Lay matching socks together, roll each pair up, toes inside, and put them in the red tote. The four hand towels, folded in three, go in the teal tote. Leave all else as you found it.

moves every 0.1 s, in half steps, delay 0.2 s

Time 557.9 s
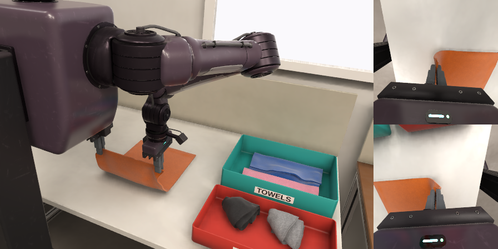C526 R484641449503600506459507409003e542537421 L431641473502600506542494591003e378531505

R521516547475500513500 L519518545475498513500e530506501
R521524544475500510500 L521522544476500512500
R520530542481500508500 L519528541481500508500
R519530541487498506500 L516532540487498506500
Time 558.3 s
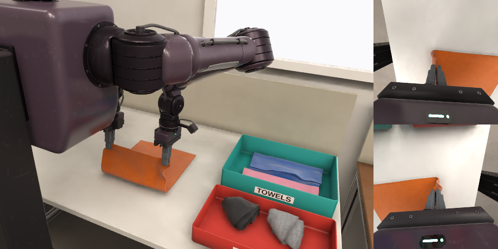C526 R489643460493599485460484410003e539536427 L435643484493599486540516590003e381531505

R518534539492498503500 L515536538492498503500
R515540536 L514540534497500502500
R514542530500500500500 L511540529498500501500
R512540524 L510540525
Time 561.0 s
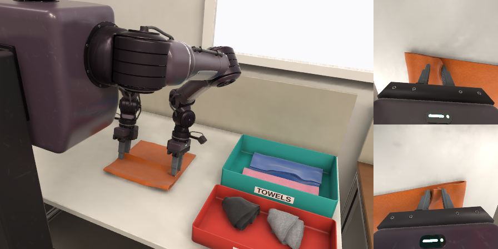C526 R497665478490597476461474412030e523550440 L443665502490597476539526588030e395548501

hold
R500494503503500500506 L498494501502500499506
R503486508504500499500 L502488506
R507478517505500497500 L507480517506500498500
R511474526508500497500 L512474528508500497500
R516468540509500496500 L516466540509500496500
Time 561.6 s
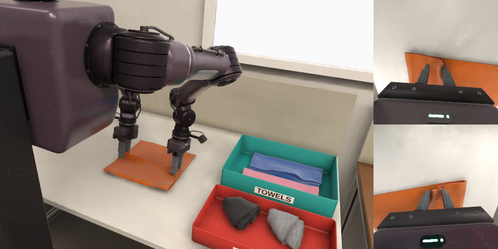C526 R497664479490597477461475411030e524549440 L443664503490597477539525588036e395548502

R523464550513500494500 L519464551513500494500
R527464562517500493500 L523464564517500493500
R531468569517500493500 L525468573517500493500
R532482570514500492500 L526480572514500492500
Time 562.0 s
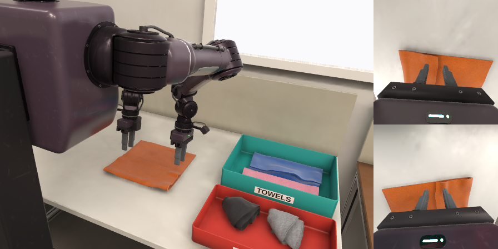C526 R501657488493599484460483410036e524545441 L447657512493599484540517590036e395543502

R529500565511500495500 L524498569511500495500
R527516562508500497500 L523516567509500496500
R527524559508500497500 L524526562508500497500
R522526548508500497500 L519526548506500498500e553554468
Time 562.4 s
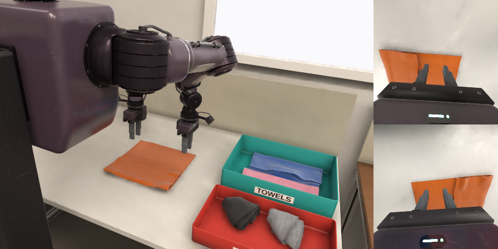C526 R507654504498600495460494409036e520544444 L452653528498600495540506591036e398542502

R514522534 L513522532506500498500e544554469
R506510513503500498500 L505512514
L498502501
hold
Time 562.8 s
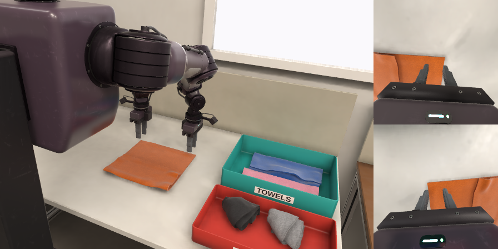C526 R513660516499600499460499408036e506553449 L457660540499600499540501591036e409552496

R498498494
hold
hold
hold
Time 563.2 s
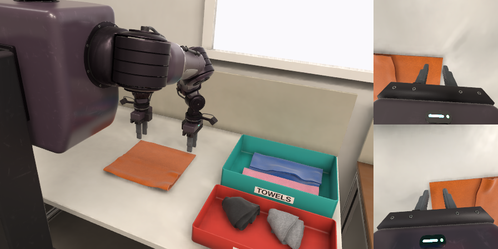C526 R513660516500600500460500408036e506553449 L457660540499600500540500591036e409552496

hold
R498496490 L495496493
R498496490 L495494493
R499496491
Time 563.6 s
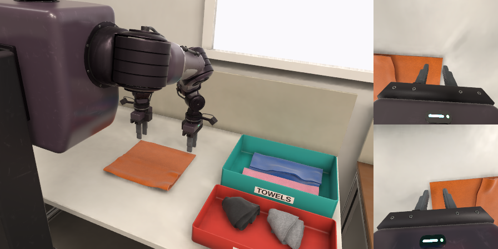C526 R513660516500600500460500408036e506553449 L457660540499600500540500591036e409552496

hold
hold
R501508494 L498508497
R500518497 L499518498
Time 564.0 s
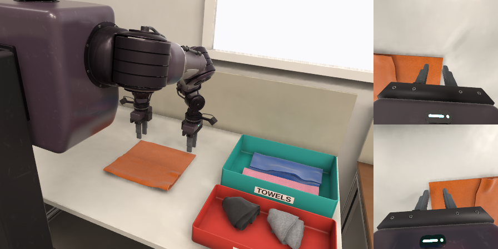C526 R512660516500600500460500408036e507553449 L457660540499600500540500592036e408552496

R502526499 L500524500
R503526500 L500528500499500498500
R500522497 L499524498
R497514495 L497516495502500499500
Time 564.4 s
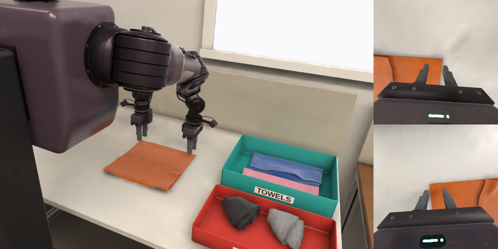C526 R513664516500600500460499408036e501558450 L457663541499600500540500591036e412556493

R497508492 L497508495
Re499504498 L495504493
R500498493
hold
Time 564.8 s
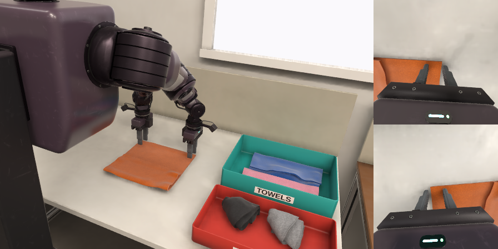C526 R513668517500600500460499408036e493564449 L458668542500600500540500591036e416562488

hold
hold
hold
hold
R499500491
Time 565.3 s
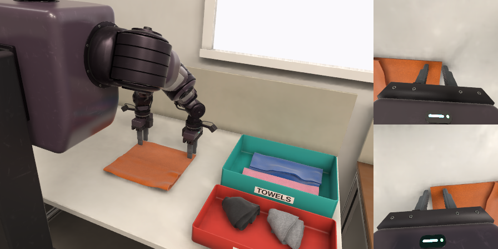C526 R513669517500600500460500408036e494564449 L458669542500600500540500591036e417562487

R499502491 L495498493
R496504491
L495500493
hold
L495498493
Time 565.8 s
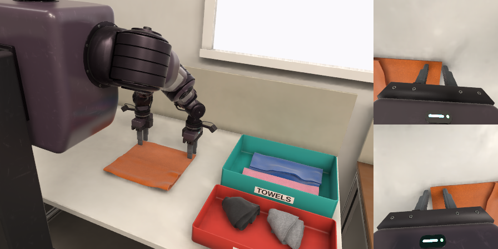C526 R513669517500600500460500408036e493565449 L458669542500600500540500591036e417563487

hold
R498504490
hold
hold
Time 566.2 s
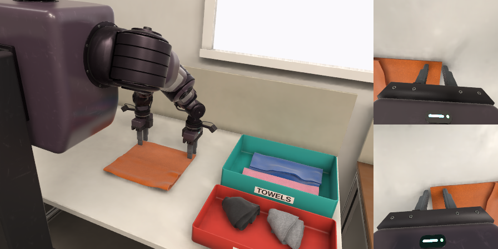C526 R513669517500600500460500408036e493565449 L458669542500600500540500591036e417563487

R498504490502500499497 L495498493500500500497
hold
hold
L495498493500500500508
R496504491500500500496
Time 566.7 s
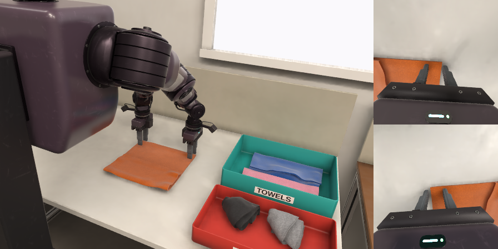C526 R513669517500600500460500408036e494564449 L458669542500600500540500592036e417563486

L495500493
R497504492500500500497
L497498495
R498502494502500499497 L497498495502500499497
